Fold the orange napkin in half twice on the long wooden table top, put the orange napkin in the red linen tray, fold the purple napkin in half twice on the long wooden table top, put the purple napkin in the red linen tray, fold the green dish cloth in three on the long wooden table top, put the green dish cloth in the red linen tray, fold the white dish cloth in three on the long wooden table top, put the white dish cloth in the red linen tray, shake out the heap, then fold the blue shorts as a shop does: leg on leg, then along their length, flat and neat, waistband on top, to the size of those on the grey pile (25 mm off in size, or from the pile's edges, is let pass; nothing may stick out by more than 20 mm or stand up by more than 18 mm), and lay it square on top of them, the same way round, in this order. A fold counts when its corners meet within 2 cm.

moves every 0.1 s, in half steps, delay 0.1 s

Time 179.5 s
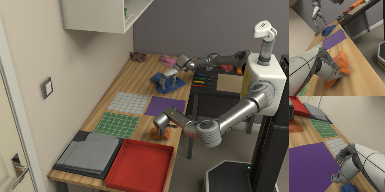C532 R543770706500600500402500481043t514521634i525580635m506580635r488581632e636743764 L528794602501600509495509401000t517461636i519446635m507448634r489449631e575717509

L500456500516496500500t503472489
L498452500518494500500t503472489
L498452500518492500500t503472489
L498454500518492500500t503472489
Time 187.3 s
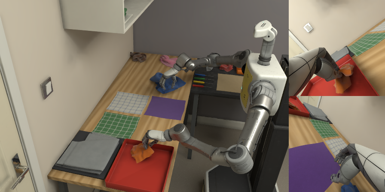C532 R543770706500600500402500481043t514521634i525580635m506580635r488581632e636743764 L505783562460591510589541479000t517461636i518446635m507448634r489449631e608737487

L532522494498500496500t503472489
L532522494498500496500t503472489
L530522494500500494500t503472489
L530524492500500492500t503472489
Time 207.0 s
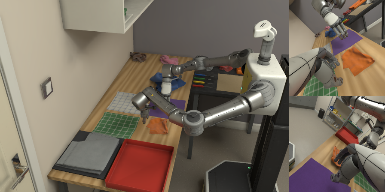C532 R538777660500600500481500402042t514521634i525580635m506580635r488581632e605740744 L501776616501600500485500401040t514477634i525421635m507421635r489421632e562723537

R500498478t500497500 L502502510498500502500i500505500m500505500r500505500
R500500468 L502504512498500504500t501496500i500505500m500505500r500505500
R500500460 L504508514t501497500i500505500m500505500r500505500
R500500456 L504510516498500504500t501497500i500505500m500505500r500506500
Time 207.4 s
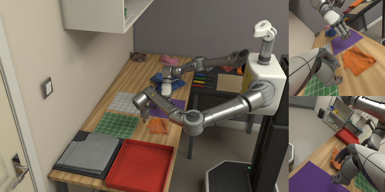C532 R538777654500600500481500402048t513518634i525583635m506583635r488583632e602741740 L501777618499600499485499401027t515472634i525428635m507428636r489428632e561724538

R500500456498498502500 L504510518t501497500i500505500m500505500r500506500
R502502456 L502510518498500504500t501497500i500505500m500505500r500506500
R500502460 L502512516498500504500t501496500i500505500m500506500r500506500
R500504460 L504512514498500504500i500505500m500506500r500506500
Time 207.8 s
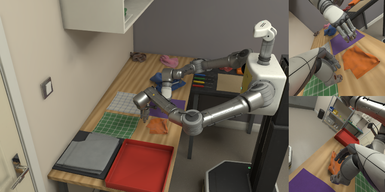C532 R537778645500600499482499402048t513518634i525583635m506583635r488583632e598743734 L501780622496600498485497401017t516468634i525434635m507435636r489436632e561725541

R500506462500498500500 L506512514498500504500t501496500i500505500m500506500r500506500
R502506462 L504512514498500504500t501496501i500505500m500506500r500506500
R500504464 L504512512498500504500i500505500m500506500r500505500
R500506466 L504512512498500504500t501495500i500506500
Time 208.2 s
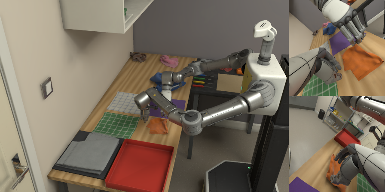C532 R537779637500600499483499401048t513518634i525583635m506583635r488583632e595744728 L501783625494600496485495401006t516463635i525440636m507442636r489443632e561727543

R500508468 L504514512498500504500t501494500
R500508470498498502500 L504514510498500504500t501494500
R500508470 L504514510t501494500m500501500
R500508472 L504514510t500497499i499502499m500501499
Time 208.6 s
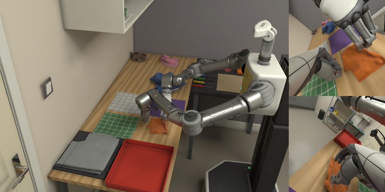C532 R536782630500600498484498401048t513518634i525583635m506583635r488583632e593745723 L501787627492600495485493401000t517457635i525444636m507445636r489444632e561728544

R500510474500500500500 L506514508500500502500t501493498i499504499m500502499
R500512476 L506514508t501490496i499506497m500503498
R500514476500498500500 L506516506t500496499i499503499m500501500
R498516476 L504518506t500497499
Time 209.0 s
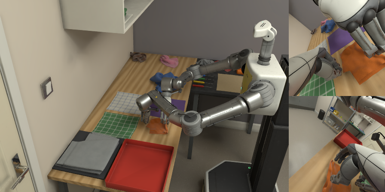C532 R536784625500600499484499401048t513518634i525583635m506583635r488583632e591747718 L502790628491599495485493401000t518455634i525445635m507446635r489444632e561730545

R498522478 L504518506t500497499i499503499
R500528480 L504518504
R502534486 L504518502
R502534492 L504518500t500496499e498504510
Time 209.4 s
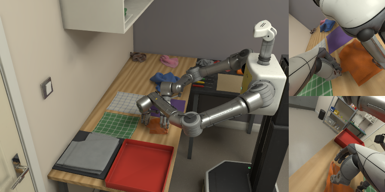C532 R535791620500600499485499401048t513518634i525583635m506583635r488583632e591749714 L502795629491599495485493401000t517456634i525445635m507446635r489444632e562733547

R500532498 L504516500t500496499
R502530500 L502514500t500496499
R502526502 L502512500
R502520500 L502508500t500494498i499506499m499504499r500504500
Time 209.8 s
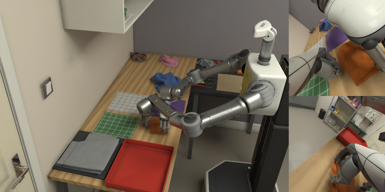C532 R535797620500600499485499401048t513518634i525583635m506583635r488583632e593753713 L502798629491599495485493401000t517456634i525445635m507446635r489444632e562734547

R502512500 L504504502t501489496i498509497m499505498
Lt501486495i498510497m499505498
L502504500t501486495m500504498
Lt501486495
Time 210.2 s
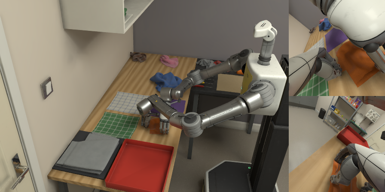C532 R535799620500600499485499401049t513518634i525583635m506583635r488583632e593753712 L502799629491599495485494401000t517456634i525448635m506448635r489448632e562734547

Rt500501500 Lt501485495m500504499
Lt502485495
Lt502485494i497508497m500504498
Lt502484494m500504498
L504502498t502484494
L502502496t502484494
L502502492t502484494
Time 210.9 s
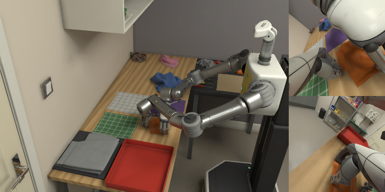C532 R535799620500600499485499401049t513518634i525583635m506583635r488583632e593753712 L502799629491599495485494401000t517456635i524448635m507449635r489448632e562734547

L504502488t502484494
L504502486t502484494
L504502484t502484494
L504502482t502484494
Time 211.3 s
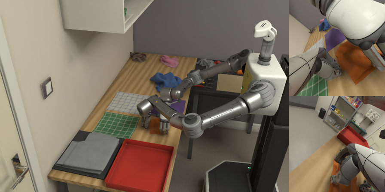C532 R535799620500600499485499401049t513518634i525583635m506583635r488583632e593753712 L503799627491599495485494401000t517456635i524448635m507449635r489448632e563734545

L504502482t502484494
L504502482t502484494
L504502482t502484494
Rt500502500 L504502482t502484494
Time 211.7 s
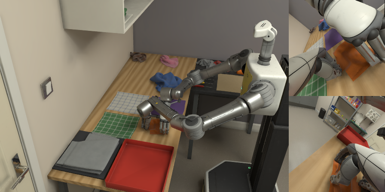C532 R535799620500600499485499401049t513518634i525583635m506583635r488583632e593753712 L503799623491599495485494401000t517456635i524448635m507449635r489448632e564734542

L504502482t502484494
L504502484t502484494
L506502484t502484494
L506502484t502484494
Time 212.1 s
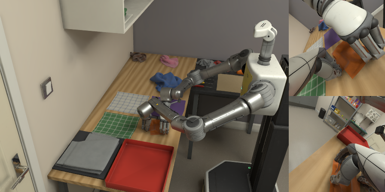C532 R535799620500600499485499401048t513518634i525583635m506583635r488583632e593753712 L504799620491599495485494401000t517456635i524448635m507449635r489448632e564734539

L504502484t502484494
L504502486t502484494i498509496
L504502490t502484494
L504502492t502484494
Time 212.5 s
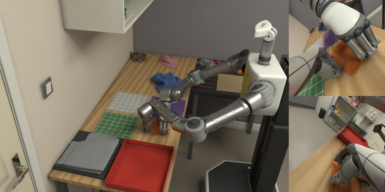C532 R535799620500600499485499401048t513518634i525583635m506583635r488583632e593753712 L504798618491599495485494401000t517456634i525447635m507449635r489448632e565734537

Rt500502501 Lt502484495
Lt502484495
Lt502485495
Lt502485494
Lt502485494
Lt502485494
Rt500501499 Lt502485495
